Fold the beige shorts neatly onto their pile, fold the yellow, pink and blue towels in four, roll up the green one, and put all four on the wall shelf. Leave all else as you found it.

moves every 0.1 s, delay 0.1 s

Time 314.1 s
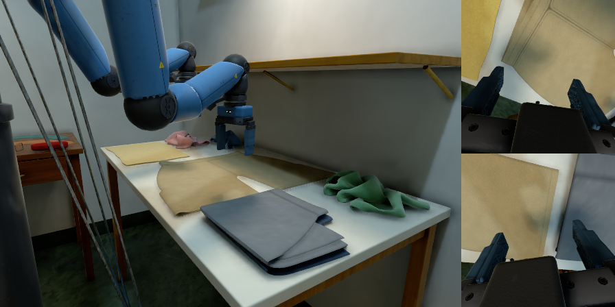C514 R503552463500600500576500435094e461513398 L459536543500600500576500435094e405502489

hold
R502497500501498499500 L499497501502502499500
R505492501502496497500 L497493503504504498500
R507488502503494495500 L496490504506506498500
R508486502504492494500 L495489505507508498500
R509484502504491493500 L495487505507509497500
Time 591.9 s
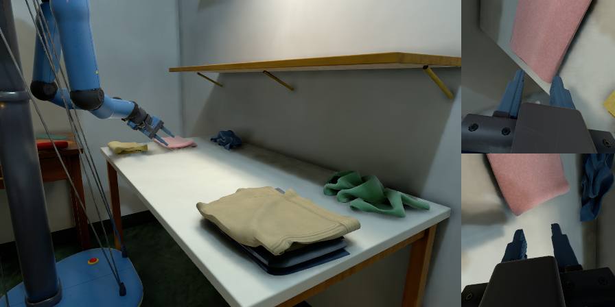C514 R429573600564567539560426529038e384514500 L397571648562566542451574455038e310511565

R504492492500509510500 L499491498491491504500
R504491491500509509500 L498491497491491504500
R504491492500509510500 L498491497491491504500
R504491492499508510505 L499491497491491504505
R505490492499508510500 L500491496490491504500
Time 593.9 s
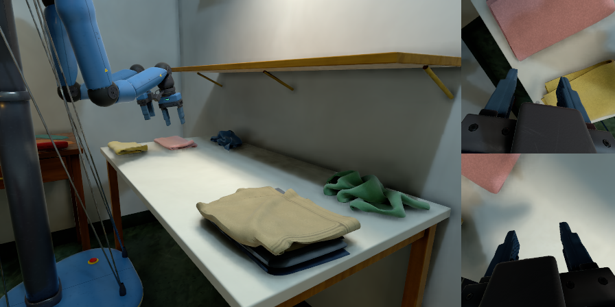C514 R439551586518598512596485477060e392512510 L397551639518598511488513402057e326514584

hold
hold
hold
hold
hold
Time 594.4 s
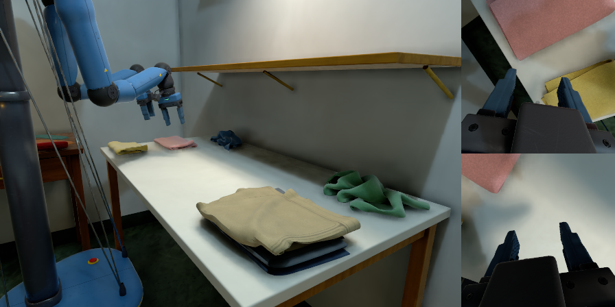C514 R439551586518598512596485477060e392512510 L396551639518598511488513402060e326514584

B500499501
B502492505
B507479512
B513464520
B517454525
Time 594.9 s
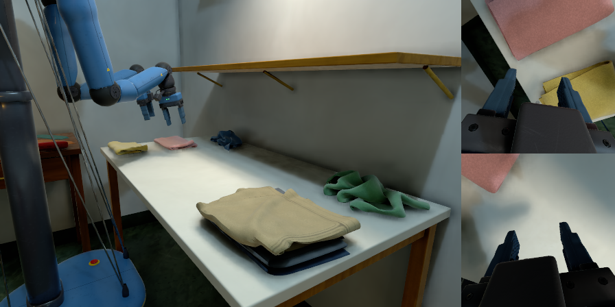C514 R441550585518598512597484480060e396512508 L397551637518598511491513401060e328514581

B519449528
B520449529
B517455526
B513466520
B507480512
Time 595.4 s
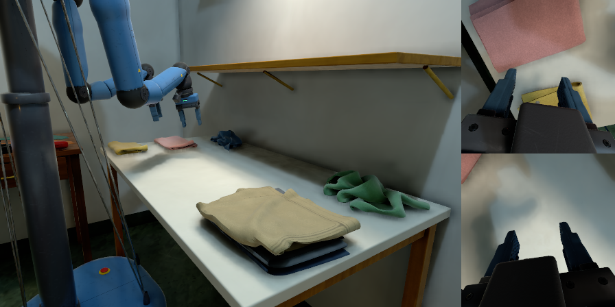C514 R459551578516598514598485489060e420512498 L410551626516598513500514401060e346514563

hold
hold
R497498501
hold
hold
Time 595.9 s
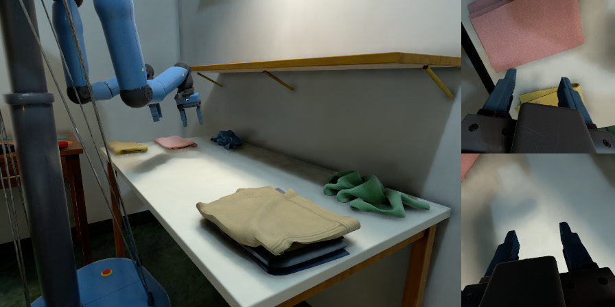C514 R460550578517598514598485491060e425512497 L410551625516598513502513401060e349514560

hold
hold
hold
hold
R499501500 L499501500
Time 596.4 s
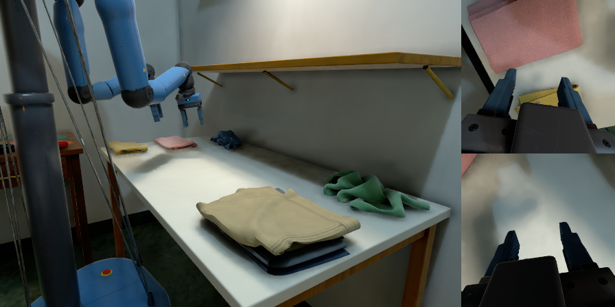C514 R461551578516598514598485491060e425512496 L411551625516598513502513401060e349514560

R500507500e500507500 L500507500e500507500
R501515499e500516500 L501515500e500516500
R501522500e500521500 L501522500e500521500
R500526500e500521499 L500525500e499521499
R499523500e500521499 L499524500e499520499
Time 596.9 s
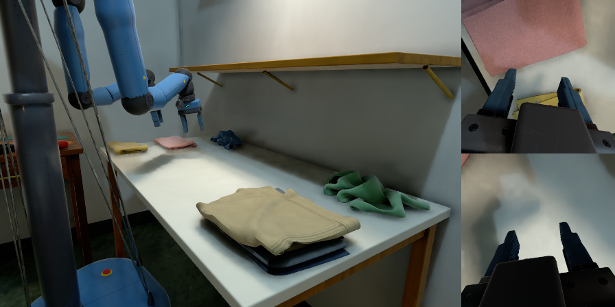C514 R461559578516598514598485491060e425518496 L411559625516598513502513401060e349520560

R499520500e500520500 L499521500e500520500
R500519500e500520500 L500519500e500520500
R500517500e500520501 L500516500e501520501
R500510500e500517501 L501509500e501517501
hold
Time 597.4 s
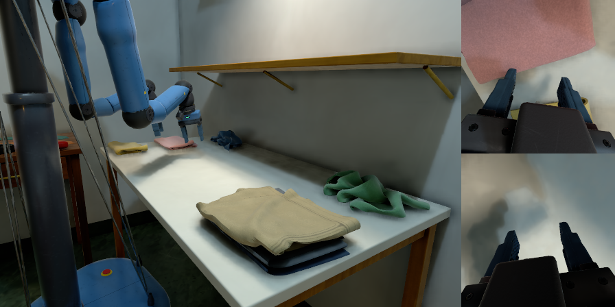C514 R460569578516598514598485491060e425529496 L411569625516598513502513401060e349531560

hold
L499500499
hold
hold
R510500503501500500505 L513499505500497499503
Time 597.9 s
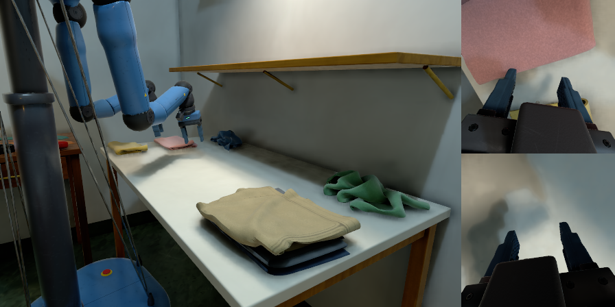C514 R460569578516598514598485491060e425531497 L411569625516598513502513401060e349533560

R520500506502501501510 L526497510500494498509
R528499509503501501500 L535495513500491497500
R531499511503501501517 L540495514500490496516
R534499511504501501500 L544494516500489495500
R536499512505501502507 L546494517500488495507
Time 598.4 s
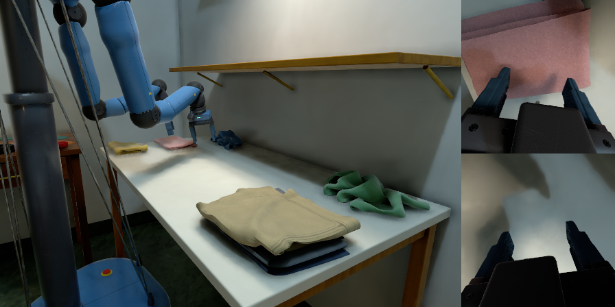C514 R473569582515597518599487489077e429529501 L427568631519597516517513402076e358532568

R537498512504501501500 L548493517500488495500
R537498512504501501506 L548493516500489495506
R535499512504501501500 L545494516501489495500
R533499510504501501504 L541494515501489495504
R528498509503500501500 L535495513500491495500
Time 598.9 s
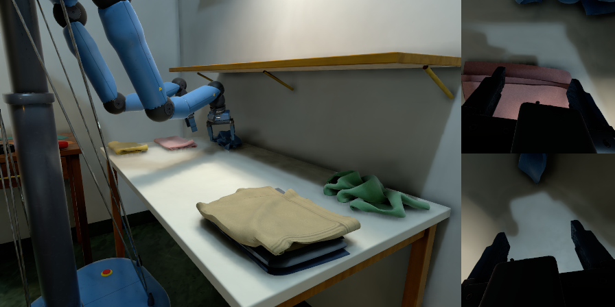C514 R493569589512596525599491486094e439525508 L453565640523595521539511409093e375527580

R522498507503500500500 L528496510500493496500
R512498504502501500500 L516497506
hold
hold
R499500499
